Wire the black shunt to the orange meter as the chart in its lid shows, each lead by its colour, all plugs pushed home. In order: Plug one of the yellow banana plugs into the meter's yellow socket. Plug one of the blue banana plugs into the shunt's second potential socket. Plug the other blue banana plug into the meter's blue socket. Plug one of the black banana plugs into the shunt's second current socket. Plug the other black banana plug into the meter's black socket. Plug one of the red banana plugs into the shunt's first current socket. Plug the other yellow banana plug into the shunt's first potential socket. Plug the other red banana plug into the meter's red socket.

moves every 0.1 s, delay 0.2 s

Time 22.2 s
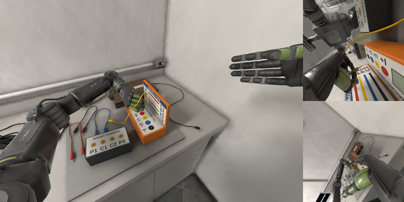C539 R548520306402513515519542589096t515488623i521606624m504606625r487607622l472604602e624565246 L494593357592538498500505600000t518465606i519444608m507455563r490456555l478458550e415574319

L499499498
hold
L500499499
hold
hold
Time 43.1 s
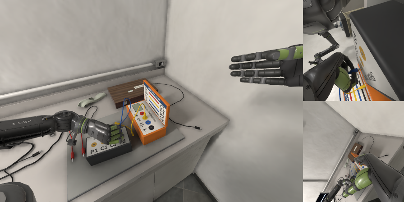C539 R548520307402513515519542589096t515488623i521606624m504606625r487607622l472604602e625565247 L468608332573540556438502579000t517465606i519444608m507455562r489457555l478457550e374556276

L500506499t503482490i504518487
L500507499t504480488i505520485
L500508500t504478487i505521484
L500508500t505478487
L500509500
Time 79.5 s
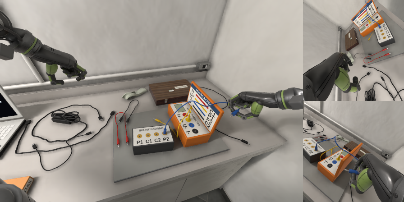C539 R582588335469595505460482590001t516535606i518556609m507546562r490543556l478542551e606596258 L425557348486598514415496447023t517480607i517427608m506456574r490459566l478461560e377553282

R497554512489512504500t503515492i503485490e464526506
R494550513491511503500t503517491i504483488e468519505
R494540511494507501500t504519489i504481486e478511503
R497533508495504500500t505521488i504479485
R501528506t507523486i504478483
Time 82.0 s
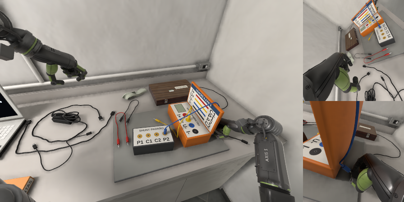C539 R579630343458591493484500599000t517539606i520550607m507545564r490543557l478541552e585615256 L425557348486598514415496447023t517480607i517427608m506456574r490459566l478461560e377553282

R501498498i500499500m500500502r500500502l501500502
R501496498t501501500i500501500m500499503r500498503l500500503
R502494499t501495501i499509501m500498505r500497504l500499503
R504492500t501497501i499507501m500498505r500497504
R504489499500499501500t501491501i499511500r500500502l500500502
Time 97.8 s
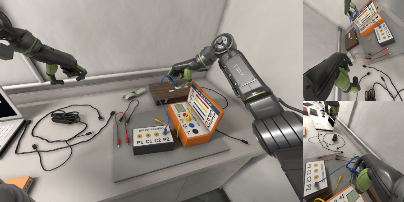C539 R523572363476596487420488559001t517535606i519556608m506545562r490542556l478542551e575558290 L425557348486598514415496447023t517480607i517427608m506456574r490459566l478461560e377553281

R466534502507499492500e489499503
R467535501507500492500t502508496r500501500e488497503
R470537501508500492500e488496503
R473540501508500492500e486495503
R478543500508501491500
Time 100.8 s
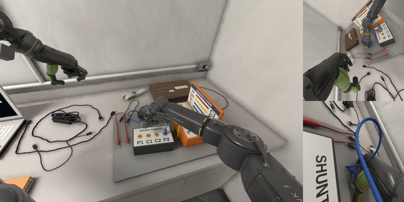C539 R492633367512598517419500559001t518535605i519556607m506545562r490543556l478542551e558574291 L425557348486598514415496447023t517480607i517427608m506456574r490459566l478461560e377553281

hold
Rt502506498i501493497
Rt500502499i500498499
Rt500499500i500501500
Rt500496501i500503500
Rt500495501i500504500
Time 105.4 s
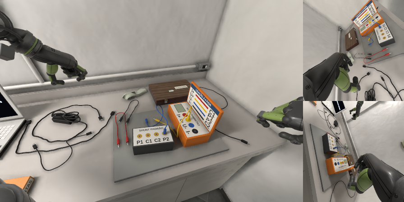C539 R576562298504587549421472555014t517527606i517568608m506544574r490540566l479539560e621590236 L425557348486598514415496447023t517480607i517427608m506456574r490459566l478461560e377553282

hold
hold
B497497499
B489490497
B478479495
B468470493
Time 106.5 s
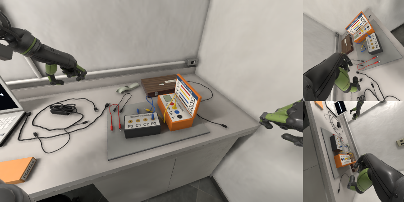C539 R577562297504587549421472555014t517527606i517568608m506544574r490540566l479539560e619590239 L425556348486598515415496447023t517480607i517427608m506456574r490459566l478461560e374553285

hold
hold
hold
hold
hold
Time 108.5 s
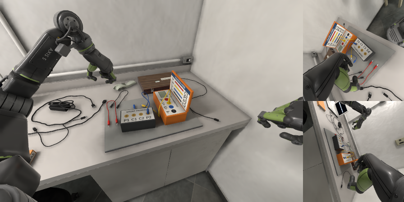C539 R576562297504587549421473555014t517527606i517568608m506544574r490540566l479539560e621590235 L447566365466592518406466496019t517477606i517429607m506456573r490460565l479461559e399556311

L521520517500531511500t500498500i500502499m500500499r499500500l500500499
L519520517500531509500t500500501i500500501m500500501r500500501l500500501
L517522515499531508500t500498499i500503499m500500499r500500499l500500499e523502511
L515520514499532508500t501500500i500500501m500500501r500500501l500500501e521500509
L513519512498532507500t500498499i500503499m500500499r500500499l500500499e520498508
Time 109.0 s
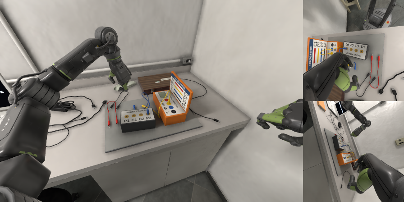C539 R576563297504587549421473555014t517527606i517568608m506544574r490540566l479539560e621591234 L459579377464585539428448545017t517476607i517431608m506456574r490460566l479461559e413553321

L512519511497532506500t500501500i500500501m500500501r500500501l500500501e519495507
L510520511497532506500t500498500i500503499m500500499r500500499l501500499e521500508
L509520511496532506500t500500501i500500501m500500501r500500501l501500500e522505507
L508518510495531506500t500498500i500502499m500500499r500500499e524504508
L507518509494531507500t500499500i500501500m500500501r500500501
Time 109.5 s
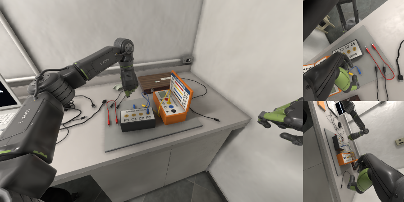C539 R576562297504587549421473555014t517527606i517568608m506544574r490540566l479539560e621589235 L466589385482583553474444579014t517474606i517433608m506456573r490460566l479461559e424551326

L506519508494531507500t500498499i500503499m500500499r500500499
L506519507493531508500t501500500i500500501m500500501r500500501
L505518507492531509500t500498499i500502499m500500499r500500499
L504517506492530509500t500499500i500499500m500500501r500500501
L504517505492530510500
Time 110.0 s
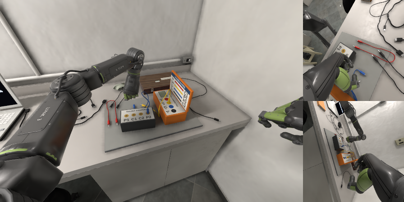C539 R576562297504587549421473555014t517527606i517568608m506544574r490540566l479539560e621589235 L471601390500588548531455584012t517473606i517435608m506457573r490460566l479461559e437553328

L503517505493530511500
L502517504493529511500t500501501
L502516503493529512500
L502516503493529514500
L501517502494528514500
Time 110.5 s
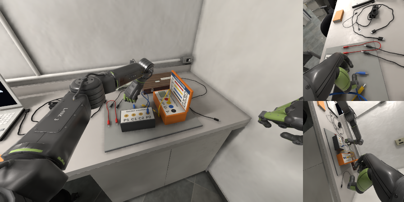C539 R576562297504587549421473555014t517527606i517568608m506544574r490540566l479539560e621589235 L473611393505594533579476556011t517472606i518434607m506457574r490460566l479461559e448556329

L501520501496523512500
L500522500497517509500
L499518500499509505500
L498511499
hold
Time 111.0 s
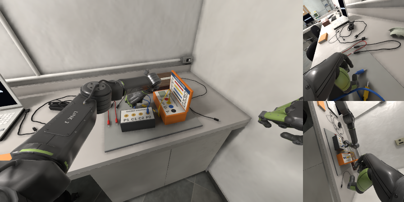C539 R576562297504587549421473555014t517527606i517568608m506544574r490540566l479539560e621589235 L473622394496597524598500519012t517472607i518434607m506457574r490460566l479461559e453561329

L498500499
hold
hold
hold
hold
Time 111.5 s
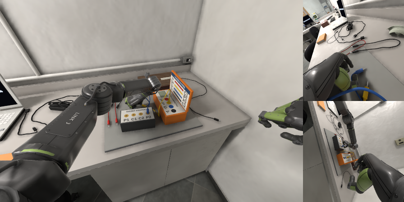C539 R576562297504587549421473555014t517527606i517568608m506544574r490540566l479539560e621589235 L473624394495597524598500518012t517472607i518434607m506457574r490460566l479461559e454562329

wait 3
L499500499
L499501501
L499503503
L499503503500499500500
L499503502
L500503502
L499503503
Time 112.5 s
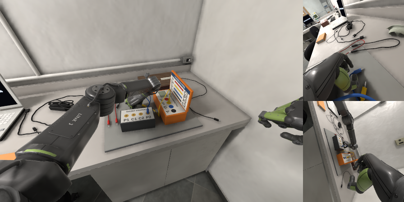C539 R576562297504587549421473555014t517527606i517568608m506544574r490540566l479539560e621589235 L473626395495597524598500519012t517472607i518434607m506457574r490460566l479461559e456563329

L499503503
L499503501
L498503499
L497503498
L497504498
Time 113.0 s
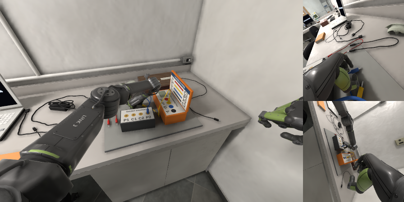C539 R576562297504587549421473555014t517527606i517568608m506544574r490540566l479539560e621589235 L473628397495597524598500519012t517472607i518434607m506457574r490460566l479461559e459565328

L497504498
L497503498
L497503498
L497504497
L497504497
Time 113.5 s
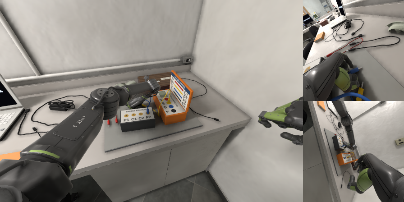C539 R576562297504587549421473555014t517527606i517568608m506544574r490540566l479539560e621589235 L472631397495597524598500519012t517472607i518434607m506457574r490460566l479461559e459566328

L497503498
L497503498
L497504498
L499499499
hold
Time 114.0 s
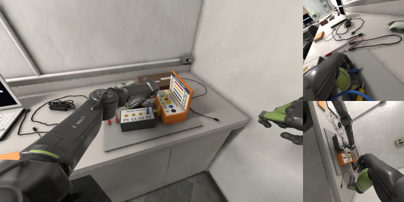C539 R576562297504587549421472555014t517527606i517568608m506544574r490540566l479539560e621589235 L471633396495597525598500519012t518472606i518434607m506457574r490460566l479461559e457567328

hold
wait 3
Lt500499500
Lt500495500i500505500
hold
hold
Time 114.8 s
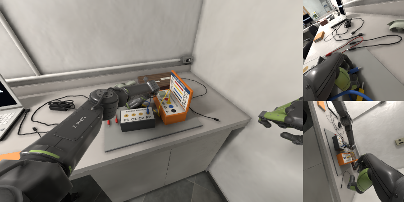C539 R576562297504587549421472555014t517527606i517568608m506544574r490540566l479539560e621589235 L471632396495597524598500519012t517472607i518434607m506457574r490460566l479461559e458567328

Lt500498500i500505500
hold
Lt500498500i501505500
Lt500497500i501505500
Lt500501499i500501499
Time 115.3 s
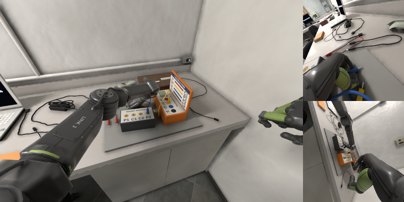C539 R576562297504587549421473555014t517527606i517568608m506544574r490540566l479539560e621589235 L472632396495597524598500519004t517467607i518441608m506457574r490460566l479461559e458567328

Lt500498498i500503498m500500499r500500498
Lt501494496i501506495m500500497r500500497l500500498
Lt501491496i501508496
Lt501494497i501506497m500500497r500500497l501500497
Lt500496499i501505499m500500497r500500497
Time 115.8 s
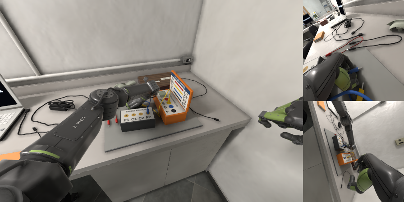C539 R576562297504587549421473555014t517527606i517568608m506544574r490540566l479539560e621589235 L471633396495597524598500519001t518466606i519443607m506457573r490460565l479461559e458567328

Lt500497500i500504499m500500497r500500497l501500498
Lt500497499i501504498m500500497r500500497l500500498
Lm500500497r500500497l500500498
Lt501496498i501505497m500500497l500499498
Lt501493496i501508495m500499498r499499498
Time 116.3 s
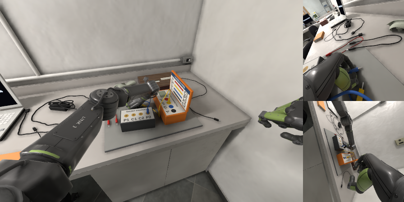C539 R576562297504587549421473555014t517527606i517568608m506544574r490540566l479539560e621589235 L472632396495597524598500519001t518466606i518443608m506456568r491460561l479461555e458567328

Lt501490495i502510494m500499498l500499499
L499492499500499499500m500499498l500499499
L500483498500498498500i502511495r500499499l500499499
L501473498500491492500t501490496l500499499
L503469497499483485500m500500499r500499499l500499499
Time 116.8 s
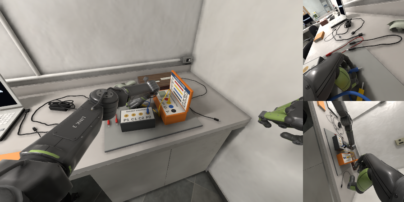C539 R576562297504587549421473555014t517527606i517568608m506544574r490540566l479539560e621589235 L472632396495597524598500519001t518465606i519443607m506456564r490460558l479459553e458567328

L504469496498478480500
L507473495498477479500
L509475494498477479500i502510494r500499499
L511477493498476479500
L512479493499476479500t502487493i503512492r500499499
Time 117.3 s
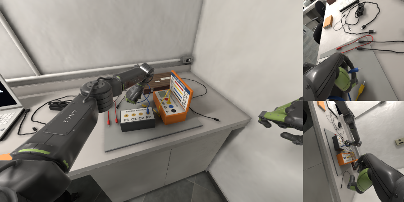C539 R576562297504587549421473555014t517527606i517568608m506544574r490540566l479539560e621589235 L475616395515596524584475549001t517466606i519444608m506455563r490458557l478458551e455559329

L514480492499477479500t502490495i502510494
L516482492499477478500t502487493i503512492
L518484491499477478500t502485492i503514491
L519485491498477479500t503482490i504517489
L521486491498477479500t503480488i504519487
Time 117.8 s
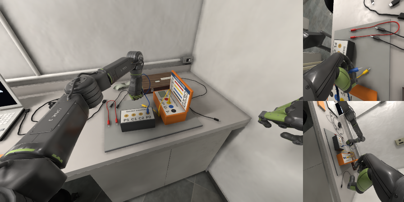C539 R576562297504587549421473555014t517527606i517568608m506544574r490540566l479539560e621589235 L484604392540585534538451579001t517465606i519444608m506455563r490457556l478458551e443556329

L523488491499477478500t503478487i505520486
L523489490499476478500t503477486i505521485
L523490490499476478500
L525491490499477478500
L526493490499477478500
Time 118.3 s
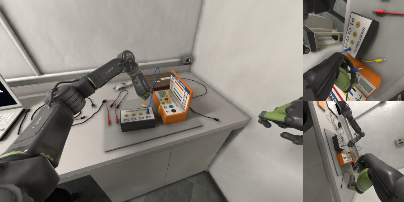C539 R576562297504587549421473555014t517527606i517568608m506544574r490540566l479539560e621589235 L497596389551568552480451585000t517464605i519444608m506455563r490457556l478458551e427563326

L527494490499476478500
L528495490499477479500
L528495490499477479500
L525497491499478480500
L524498492499481482500
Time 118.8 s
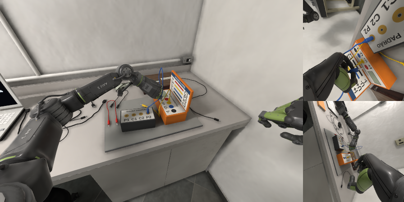C539 R576562297504587549421473555014t517527606i517568608m506544574r490540566l479539560e621589235 L511592385547550573429472564000t516464605i519444608m506455563r490457556l478458551e416573320

L525499492499483484500
L529500493500485485500t504481489i504519487r500499499l500500499
L528502495500488488500t504482490i504518488
L518505498500493494500t504480488i504520486
L507505500t504482490i504518488
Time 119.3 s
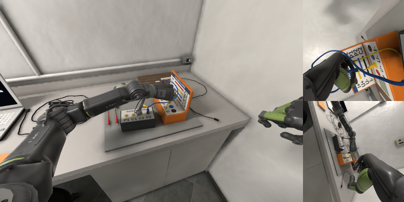C539 R576562297504587549421473555014t517527606i517568608m506544574r490540566l479539560e621589235 L525591382533539586406500535000t516464605i519444608m506455563r490457556l478458551e420582319

Lt503485492i503516490m500499499
L499500500t502489495i502512494
Li502511494
Li502512493
Lm500500501
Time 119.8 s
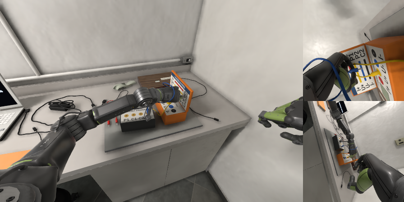C539 R576562297504587549421473555014t517527606i517568608m506544574r490540566l479539560e621589235 L530593382529537588405505530000t516465606i519444608m506455562r490457555l478458550e425589318

hold
hold
hold
L498503499499499498500
L498507499497499497500
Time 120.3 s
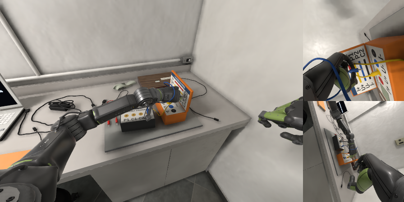C539 R576562297504587549421473555014t517527606i517568608m506544574r490540566l479539560e621589235 L530593382529537588405505530001t516465606i520444609m506454563r490457555l478458550e425589318

L498512498497498496500e500508496
L498515499497497495500
L499516499497498496500
L499514499
L499510499
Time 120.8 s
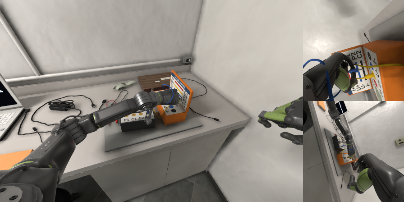C539 R576562297504587549421473555014t517527606i517568608m506544574r490540566l479539560e621589235 L529599382529540587404512526001t516465606i520444609m506454563r490457555l478458550e425593316

L499507499
hold
hold
hold
hold
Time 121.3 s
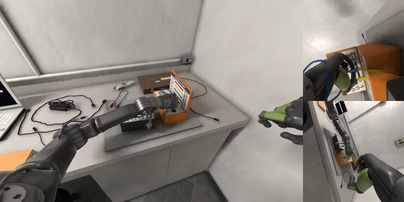C539 R576562297504587549421473555014t517527606i517568608m506544574r490540566l479539560e621589236 L529605382529540587404514526001t516465606i520444609m506454563r490457555l478458550e425596314

L499499499
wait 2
L498500500498498496500
L498501500497497493500
L499502499
L499502499
L499502499
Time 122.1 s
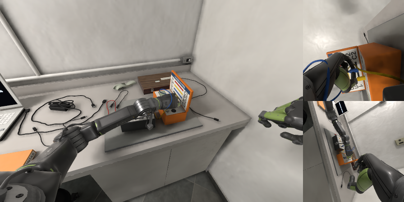C539 R576562297504587549421473555014t517527606i517568608m506544574r490540566l479539560e621589236 L529605382529541586405520523001t516465606i520444609m506454563r490457555l478458550e425599313

L499502499
hold
hold
hold
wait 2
L499500499499500499500
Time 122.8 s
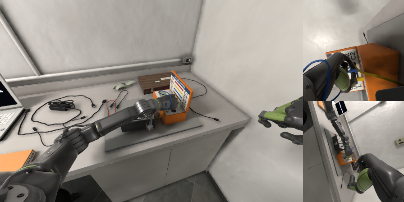C539 R576562297504587549421473555014t517527606i517568608m506544574r490540566l479539560e621589236 L529606382529541586405520523001t516465606i520444609m506454563r490457555l478458550e426600312

L498502500498500497500
L498504500498500496500
L498505500498500497500t504487493i502514491r499500501e501507495
L498506500498500498500t504485491i502516489
L498507499t504482490i503518488
L499506499t505480488i505520486
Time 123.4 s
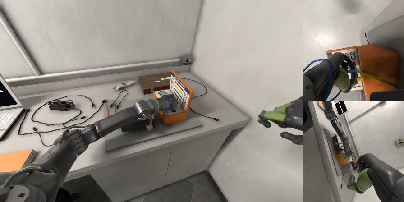C539 R576562297504587549421473555014t517527606i517568608m506544574r490540566l479539560e621589236 L529607382531542585406525522001t515465606i519444609m506454563r490457555l478458550e426601311

L500507499t505479487i505522484
L499508499t506478486i505522483
L499509499
L499510499
L499511499
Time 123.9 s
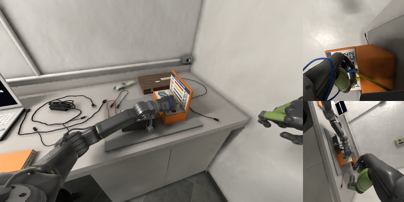C539 R576562297504587549421472555014t517527606i517568608m506544574r490540566l479539560e621590236 L529609382532542585406527522000t514464605i519444608m506454563r489457556l478458550e426603310

L498512499
hold
hold
L498506499
L498504499
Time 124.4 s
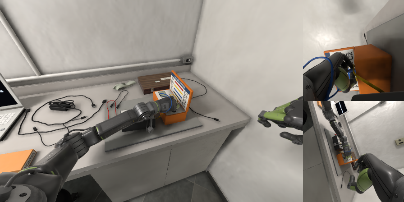C539 R576562297504587549421473555014t517527606i517568608m506544574r490540566l479539560e621590236 L529610383532542585406527522000t513463605i519444608m506454563r489457556l478458550e426603310

L498502500
L498501500
L498499499
L499498499
L499498499
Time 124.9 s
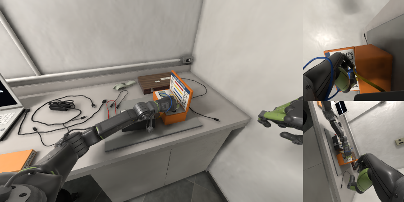C539 R576562297504587549421472555014t517527606i517568608m506544574r490540566l479539560e621590236 L529610382532543585406526522000t514463605i519444608m506454563r489457556l478458550e426603310

hold
Lt505482489i504519487r500500499
Lt504486493i503516491m500500498r500499498
Lt504488494i502513492
Lt504492497i502508495m500501502r500501501l500501501
Lt503501501i500498498m500501506r500503506l501501503
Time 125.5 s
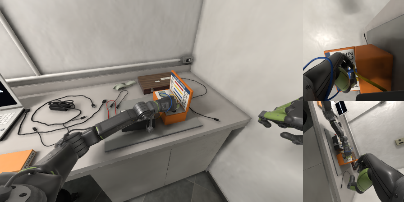C539 R576562297504587549421473555014t517527606i517568608m506544574r490540566l479539560e621589236 L529610382531543585406526522000t515464605i519444608m506454562r489457555l478458550e426603310

Lt502507501i498492499m500501508r500503507l501502506
Lt501508502i497491499m500501510
Lt501508502i498492500r500500503
Lt500503500i498497500r500500502l500500502
Lt500500499m500500503r500500502
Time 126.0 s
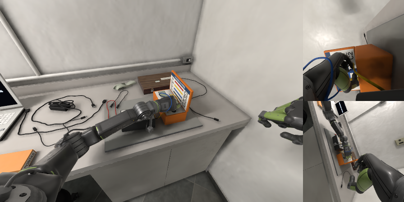C539 R576562297504587549421473555014t517527606i517568608m506544574r490540566l479539560e621589236 L529610382531543585406526522010t517471607i518435608m506456571r490459562l478460556e426603310

L499499499i500501500r500500502l500500502
L498498496r500500502
L496497491
L493495484r500500501l501500501
L491494480e490506490
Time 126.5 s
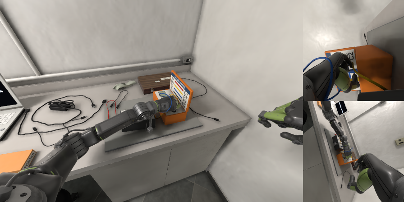C539 R576562297504587549421473555014t517527606i517568608m506544574r490540566l479539560e621589236 L528609381531543585406526522012t517472607i517434608m506457575r490459565l478460558e426603309

L488492479e489507488
L485490480m500500499l500501501e488508486
L484490480e486506487
L484490482e485501490
L487491485e487499493
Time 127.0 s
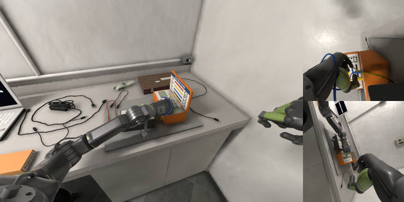C539 R576562297504587549421473555014t517527606i517568608m506544574r490540566l479539560e621590235 L522606370532543585406526522012t517472607i517434608m506457574r490459566l479461559e420608303

L490493489e490499495
L495496494e495500497
L498498498e499500499
hold
hold
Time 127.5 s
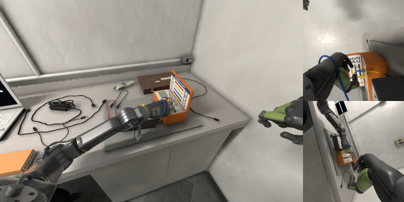C539 R576562297504587549421473555014t517527606i517568608m506544574r490540566l479539560e621590236 L517603365532543585406526522012t517472607i517434608m507457574r490459566l478461560e414608299

hold
L498498495
L496498492t500499500
L494497488e499509489
L492497485e498510487
L492497483500499499500e494506489
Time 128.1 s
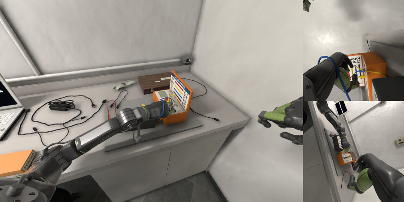C539 R576562297504587549421473555014t517527606i517568608m506544574r490540566l479539560e621590235 L516603363532543585406526522011t517472607i517434608m507457574r490459566l478461560e413608298

L492496483e493504490
L493495481t500501500e497507487
L493494479e500511484
L495493479t501502500e501510486
L496492480e501508489
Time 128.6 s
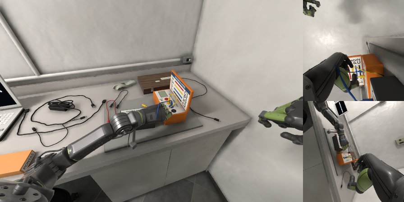C540 R576562297504587549421473555014t517527606i517568608m506544574r490540566l479539560e621589234 L512602355532543584406526522010t517470606i517434608m507457574r490459566l479461560e410611291

L497491483e502507492
L498491486t501503500e503507494
Le504506494
hold
hold
